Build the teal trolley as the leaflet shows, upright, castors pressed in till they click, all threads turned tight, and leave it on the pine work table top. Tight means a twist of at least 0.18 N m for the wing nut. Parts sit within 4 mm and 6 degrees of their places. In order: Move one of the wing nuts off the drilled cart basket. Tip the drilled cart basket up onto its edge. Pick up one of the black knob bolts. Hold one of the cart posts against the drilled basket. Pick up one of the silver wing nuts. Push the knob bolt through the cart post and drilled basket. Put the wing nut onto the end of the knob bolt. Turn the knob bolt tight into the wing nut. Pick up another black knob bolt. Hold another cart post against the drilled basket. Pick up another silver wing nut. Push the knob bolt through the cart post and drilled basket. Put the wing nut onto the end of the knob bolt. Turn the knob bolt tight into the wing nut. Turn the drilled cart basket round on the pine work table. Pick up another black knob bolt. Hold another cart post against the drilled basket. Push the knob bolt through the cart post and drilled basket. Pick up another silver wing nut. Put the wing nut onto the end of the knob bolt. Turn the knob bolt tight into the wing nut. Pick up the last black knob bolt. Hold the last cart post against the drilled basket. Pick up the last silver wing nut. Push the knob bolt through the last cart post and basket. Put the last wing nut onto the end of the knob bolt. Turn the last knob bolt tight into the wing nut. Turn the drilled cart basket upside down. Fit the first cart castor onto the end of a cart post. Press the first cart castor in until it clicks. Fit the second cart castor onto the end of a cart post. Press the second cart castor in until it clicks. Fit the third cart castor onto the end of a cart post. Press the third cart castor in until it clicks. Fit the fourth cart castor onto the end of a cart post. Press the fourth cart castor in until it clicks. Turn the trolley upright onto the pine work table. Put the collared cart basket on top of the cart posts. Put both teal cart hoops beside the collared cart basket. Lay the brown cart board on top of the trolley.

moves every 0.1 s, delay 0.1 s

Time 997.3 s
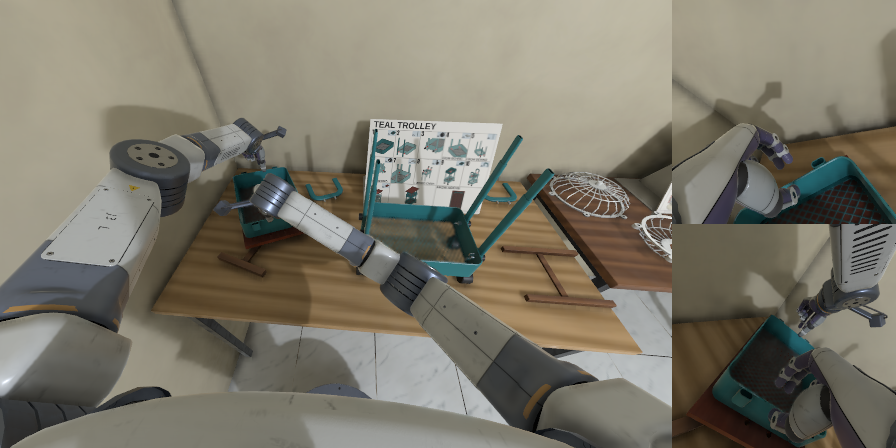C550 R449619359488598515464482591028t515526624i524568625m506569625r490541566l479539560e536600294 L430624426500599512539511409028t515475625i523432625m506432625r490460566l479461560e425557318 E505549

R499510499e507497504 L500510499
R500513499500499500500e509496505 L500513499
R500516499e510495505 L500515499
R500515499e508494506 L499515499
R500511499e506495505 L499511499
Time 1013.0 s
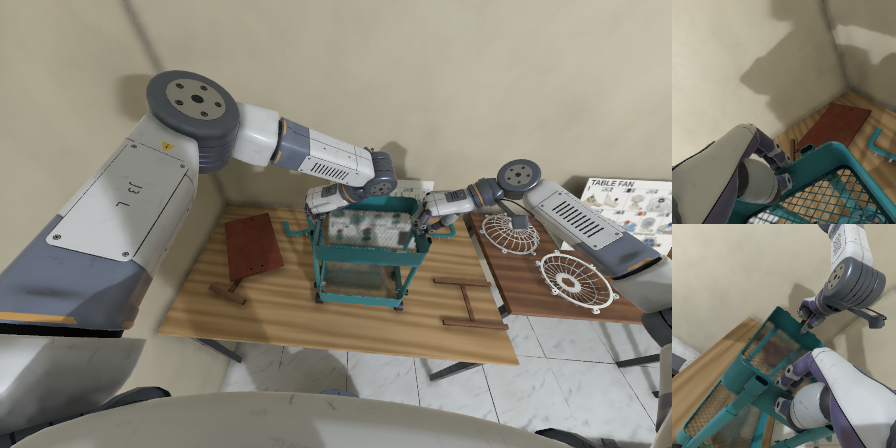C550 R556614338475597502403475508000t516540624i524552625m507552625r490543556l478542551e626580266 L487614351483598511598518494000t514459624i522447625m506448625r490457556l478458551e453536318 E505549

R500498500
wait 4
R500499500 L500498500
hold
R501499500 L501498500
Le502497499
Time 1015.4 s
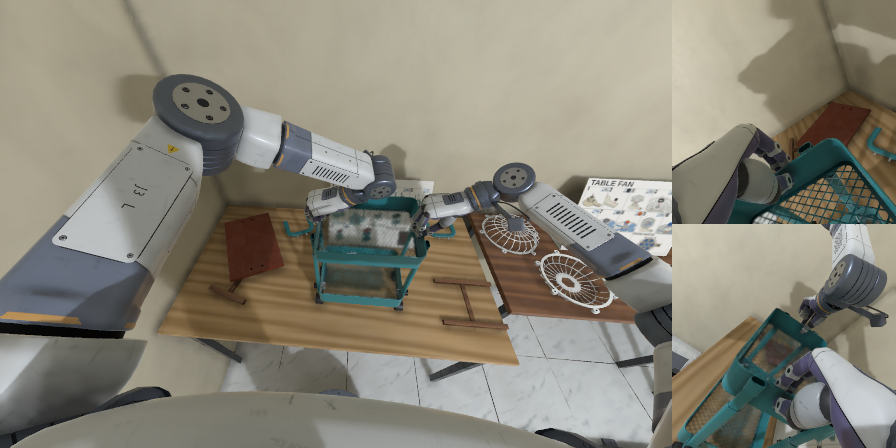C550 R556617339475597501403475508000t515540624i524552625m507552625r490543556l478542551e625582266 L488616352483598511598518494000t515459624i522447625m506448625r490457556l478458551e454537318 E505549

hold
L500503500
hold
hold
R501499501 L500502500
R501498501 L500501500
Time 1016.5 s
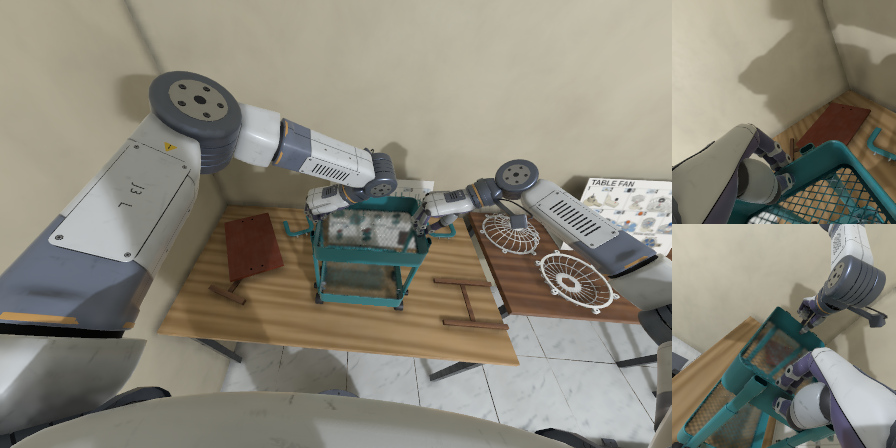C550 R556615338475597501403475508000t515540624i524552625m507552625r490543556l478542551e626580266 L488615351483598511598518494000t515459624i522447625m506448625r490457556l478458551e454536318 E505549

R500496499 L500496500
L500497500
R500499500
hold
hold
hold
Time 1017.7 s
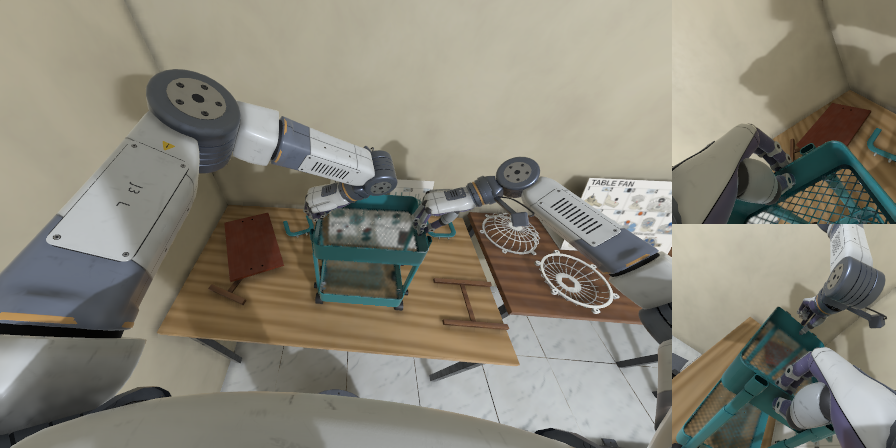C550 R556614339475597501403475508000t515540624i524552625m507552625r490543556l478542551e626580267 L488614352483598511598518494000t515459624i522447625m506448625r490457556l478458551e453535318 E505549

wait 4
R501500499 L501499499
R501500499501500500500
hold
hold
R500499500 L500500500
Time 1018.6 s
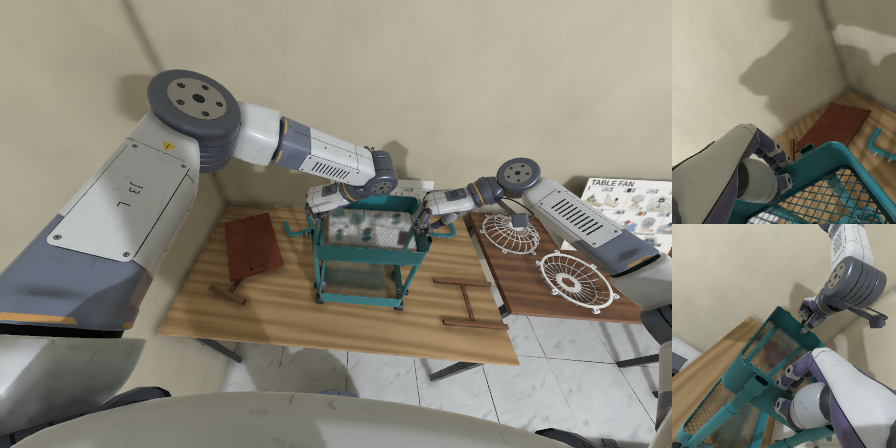C550 R556614338475597502403475508000t515540624i524552625m507552625r490543556l478542551e626580266 L488614352483598511598518494000t514459624i522447625m505448625r490457556l478458551e453535318 E505549

R500500500 L500501500t502468483m499519488
R500501500 L500502499
R500503499 L500503499
R500503499 L500503499i498515493m498520487
R500503499 L500503499
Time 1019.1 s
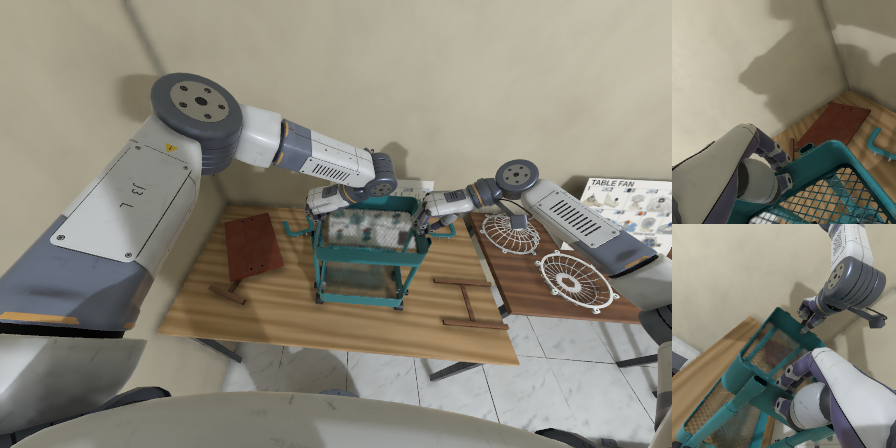C550 R556615339475597502403475508000t515540624i524552625m507552625r490543556l478542551e626580266 L488615352483598511598518494000t515459624i522447625m507448625r490457556l478458551e454536318 E505549

R500503500 L500504500t501468483i497513494m498521486
R500503500 L500504500i496510496
R500502500 L500504500
R500502500 Li497513494m499520487
L500504500
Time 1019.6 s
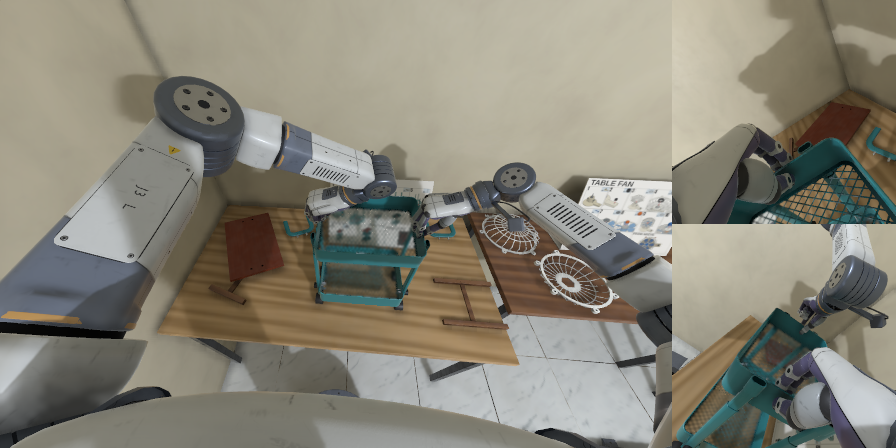C550 R556617339475597502403475508000t515540624i524552625m507552625r490543556l478542551e626581267 L488616352483598511598518494000t515459624i525447625m506447625r490457556l478458551e454537319 E505549

R500501500499500500500 Lt501469484i496512495
hold
hold
hold
R500500501 L499503500
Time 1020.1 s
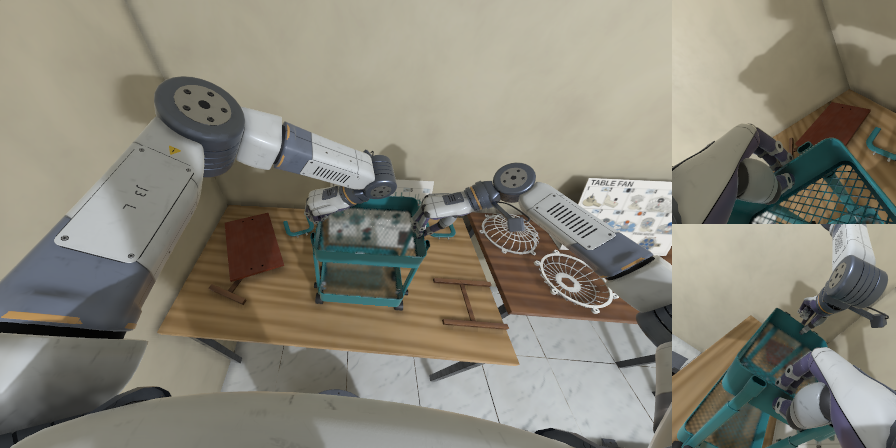C550 R556617339475597502403475508000t515540624i524552625m507552625r490543556l478542551e626581267 L488616352483598511598518494000t515459624i525447626m505447625r490457556l478458551e454537319 E505549

R500499501 L500502500
R500497501 L500500501t502469484i495513494
R500494501 L500497501
R500492501 L499495500e500494499
R500492500 L500493499i496515493e500494499
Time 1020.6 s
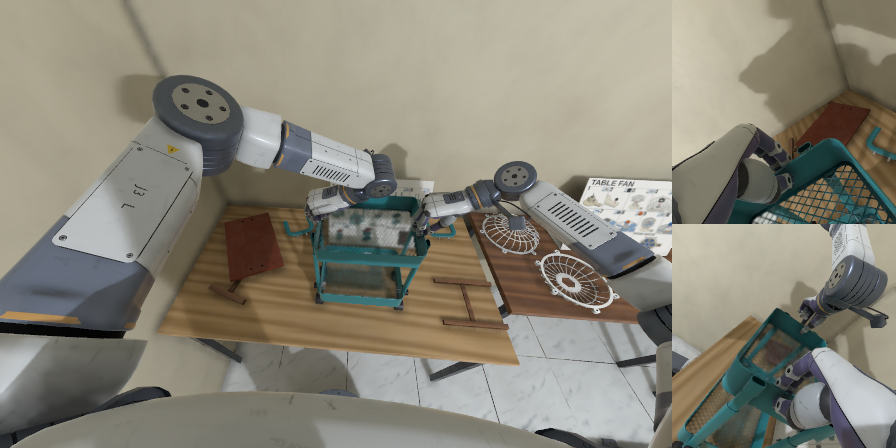C550 R556616338475597501403475508000t515540624i524552625m507552625r490543556l478542551e626580266 L488616352483598511598518494000t514459624i523447625m505447625r490457556l478458551e454536318 E505549

R500494499 L500495499e500496499
R500495499 L500496499
Li498517492
L500498500
hold
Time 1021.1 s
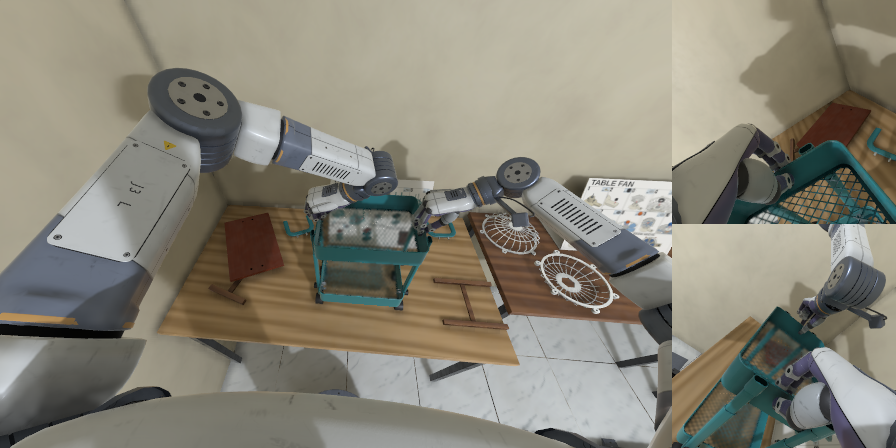C550 R556614339475597501403475508000t515540624i524552625m507552625r490543556l478542551e626580266 L488614352483598511598518494000t514459624i521447625m505447625r490457556l478458551e454535318 E505549

hold
hold
R500499499499500500500 L500499500499500500500
hold
R500499500499500501500 L500499500499500500500
hold
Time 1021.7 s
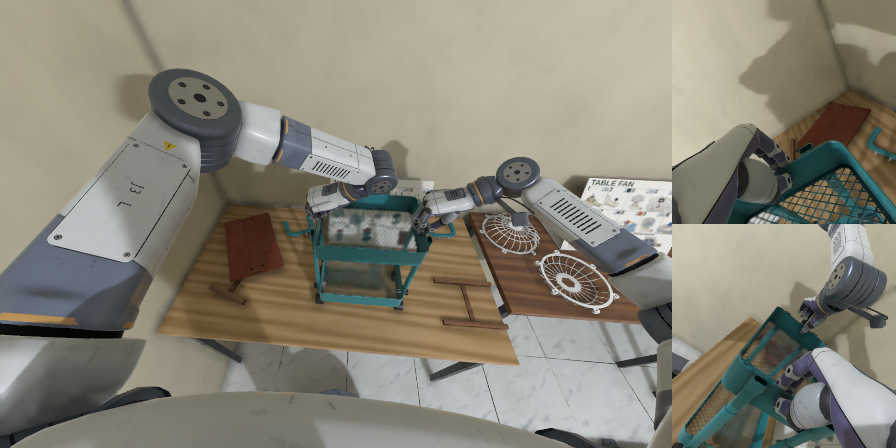C550 R556614339475597500403475508000t515540624i524552625m507552625r490543556l478542551e626580267 L488614352483598510598518493000t514459624i521447625m505447625r490457556l478458551e454535318 E505549

hold
hold
hold
R500499500499500500500
L500500499
hold
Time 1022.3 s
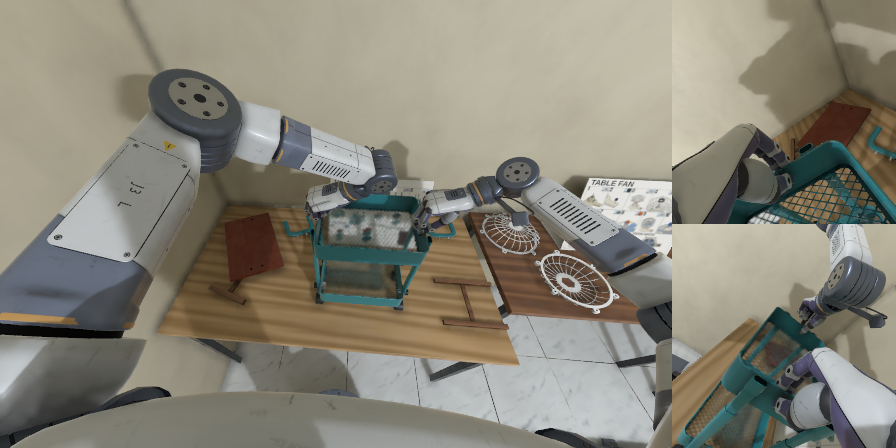C550 R556614339475597499404475508000t515540624i524552625m507552625r490543556l478542551e625580267 L488614352483598509598517493000t514459624i521447625m505447625r490457556l478458551e454535318 E505549

R500499499
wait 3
R500500499
L500500500
R500501499 L500502500
R500502500t504531484m497484490 L500503499
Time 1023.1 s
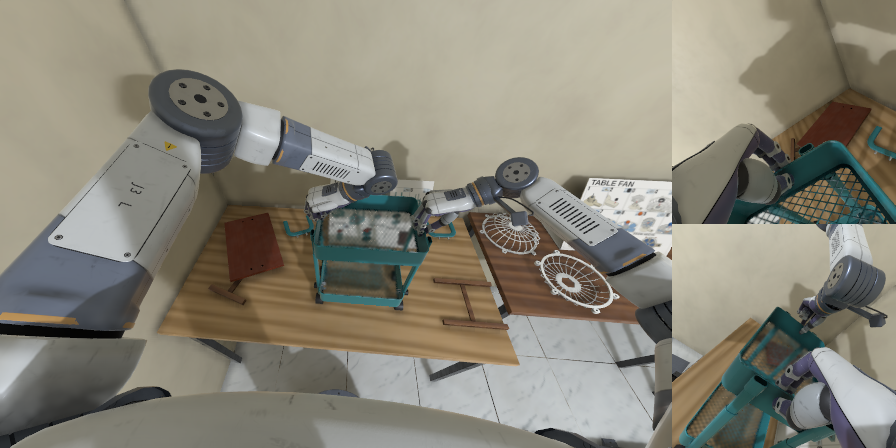C550 R556615338475597499404475508000t515540624i524552625m507552625r490543556l478542551e625580267 L488615352483598509598517493000t514459624i521447625m505447625r490457556l478458551e454535318 E505549

R500503500 L500503499
R500503500 L500503499
R500504500 L500504499499500500500
R500503500 L500505499
R500502500 L500504500
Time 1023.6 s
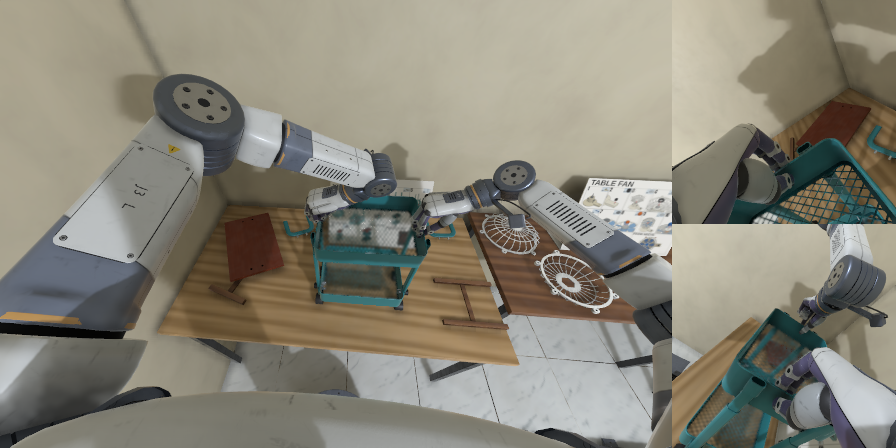C550 R556617339475597499404475508000t515540624i524552625m507552625r490543556l478542551e625581267 L488616352483598509598518493000t514459624i521447625m505447625r490457556l478458551e454537318 E505549

R500502500 L500504500
hold
hold
R500500501 L500503500
R500499501 L500502500
R500497501 L500500501
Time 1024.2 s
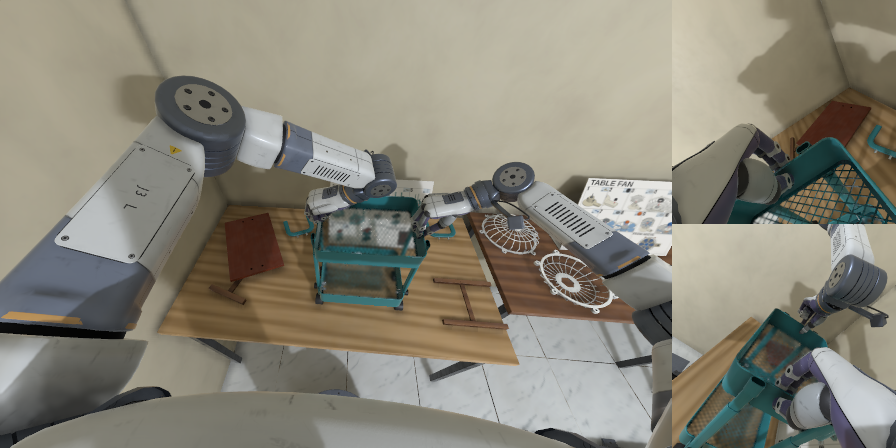C550 R556617339475597499404475508000t515540624i524552625m507552625r490543556l478542551e625582267 L488617352483598509598518493000t514459624i521447625m505447625r490457556l478458551e454537319 E505549

R500495501 L500497500
R500492500 L499495500
R500491500 L500494500
R500494499 L500495499
R500496499 L500496499
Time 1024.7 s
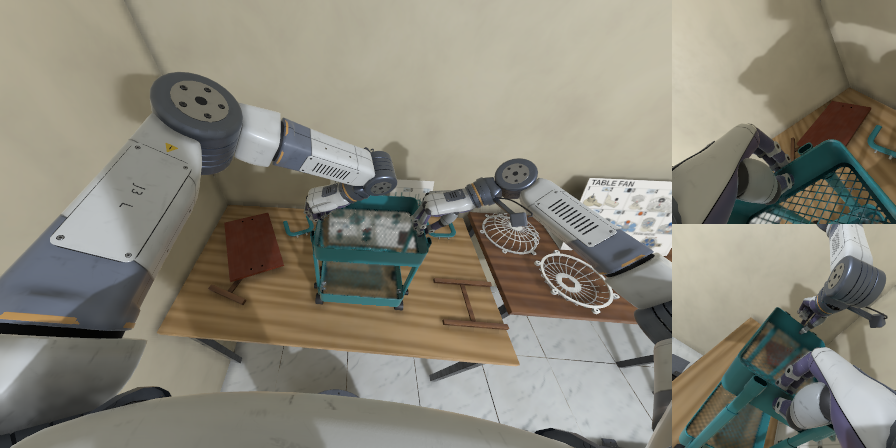C550 R556615339475597499404475508000t515540624i524552625m507552625r490543556l478542551e625581267 L488615352483598508598517493000t514459624i521447625m505447625r490457556l478458551e454536318 E505549

hold
R500498500
hold
hold
R499500499501500500500 L499499500501499500500
R499501499503500500500 L499499500503499500500
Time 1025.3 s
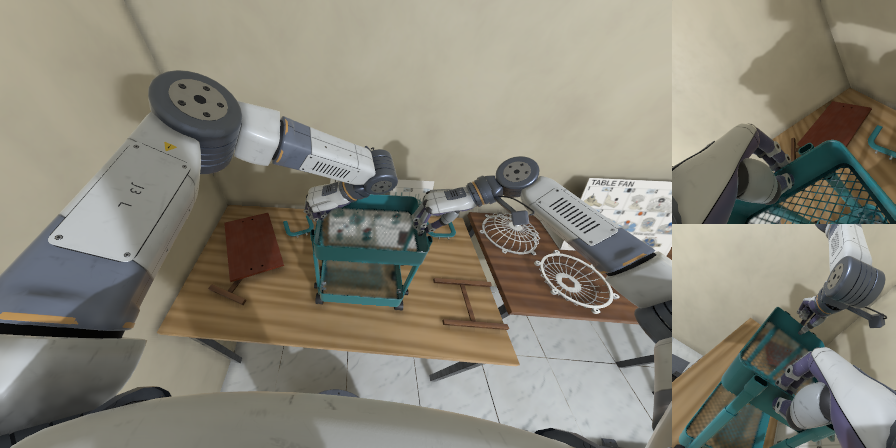C550 R556614339475597499404475508000t515540624i524552625m507552625r490543556l478542551e625580267 L488614352483598508598517493000t514459624i521447625m505447625r490457556l478458551e454536318 E505549

R500501499503500500500 L500500499504500500500
R500501499503500500500 L500500498503500500500
R500501499503500500500 L500500498503500500500
R500500499503500500500
R500500499 L500499499502500500500
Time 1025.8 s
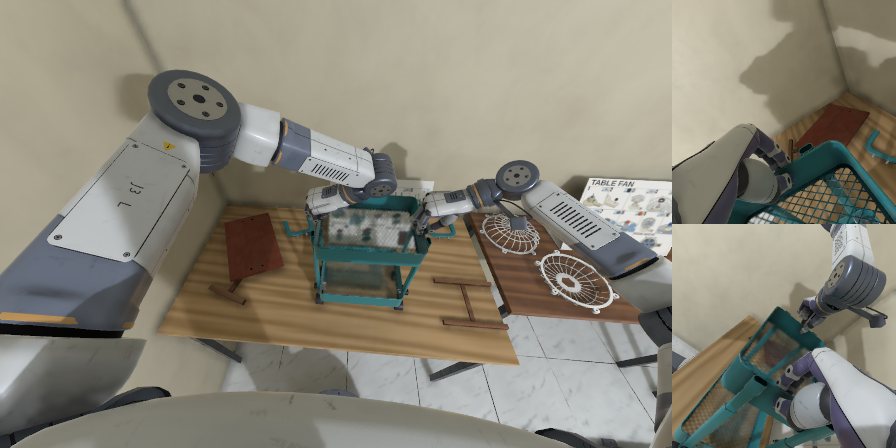C550 R556615339475597504403475507000t515540624i524552625m507552625r490543556l478542551e626581265 L488615352483598514598518494000t514459624i521447625m505447625r490457556l478458551e453535318 E505549

hold
hold
L500499500
hold
L500499501
R500498499500501500500 L500499502
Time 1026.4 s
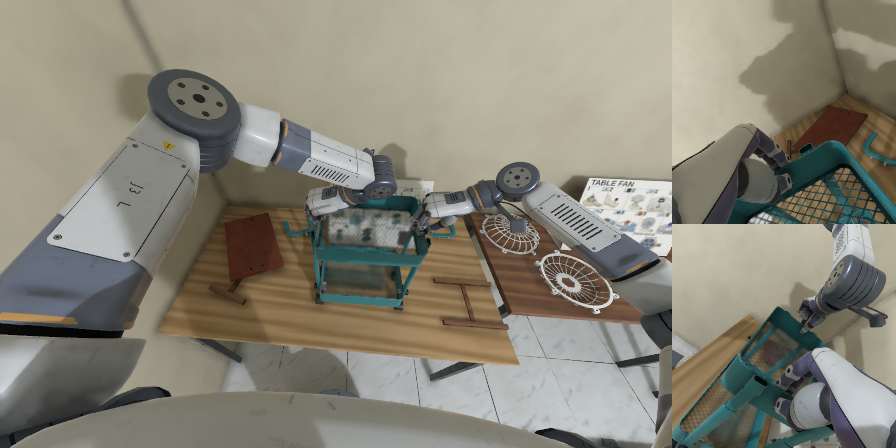C550 R556616339475597505403475507000t515540624i524552625m507552625r490543556l478542551e626581265 L488615352483597515598518494000t514459624i521447625m505447625r490457556l478458551e454535318 E505549

L500499501500501500500
hold
hold
hold
R500499500 L500500500
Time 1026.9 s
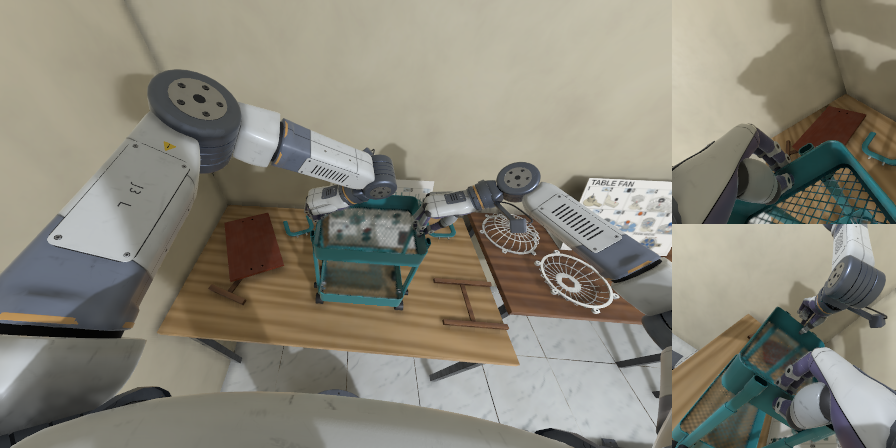C550 R556615339475597505403475508000t515540624i524552625m507552625r490543556l478542551e626581265 L488615352483597515598518493000t514459624i521447625m505447625r490457556l478458551e454535318 E505549

R499500500499500500500i494482491m498484491 L499501500499499500500
R499500500498500500500 L499501500498499500500
R500500500498500500500 L500501500498500500500
R500500500498500500500i493483491m499485491 L500501500498500500500
R500500500498500500500 L500501500498500500500
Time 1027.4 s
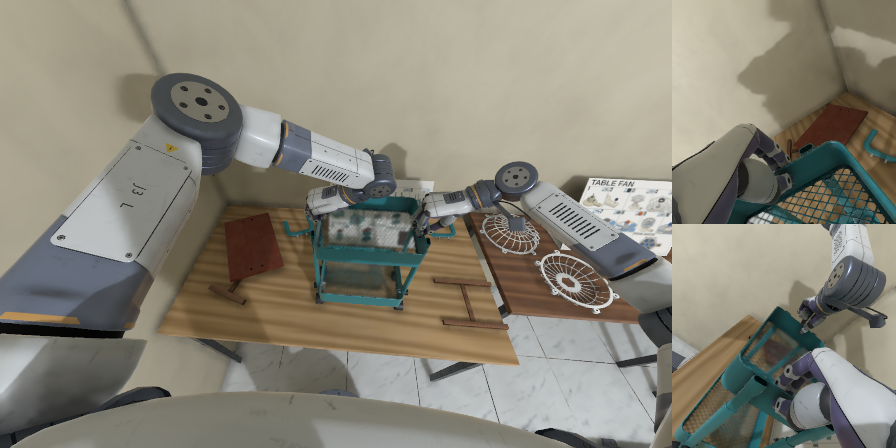C550 R556616339475597503403475508000t516540624i526552625m506552625r490543556l478542551e626581265 L488616352483598513598518493000t514459624i521447625m505447625r490457556l478458551e454536318 E505549

R500500500 L500500500498500500500t502470485
R500500499499500501500 L500500500
hold
R500499499499500500500
hold
